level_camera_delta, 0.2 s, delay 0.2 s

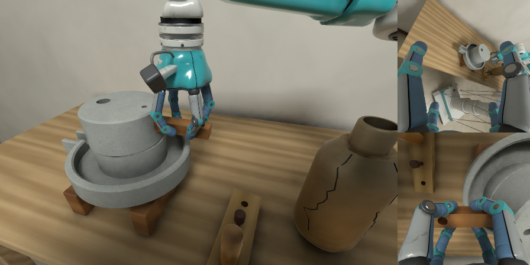R -24 165 283, -1 100 0, -48 0 88, 30, tips 0 -21 122, 22 0 122, 0 22 122, -23 0 122. L -573 -118 80, 52 58 63, 32 -82 48, 126, tips 0 73 123, 73 0 123, 0 -73 123, -73 0 123. Base. Head -18 32. Camera 337, 0 53 85, 100 0 0

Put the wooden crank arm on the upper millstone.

R496500502500499500485t500519490i472502484m497471482r530501481 L500500500t500500500i501500500m500500500r500500499 B500500500 E500500
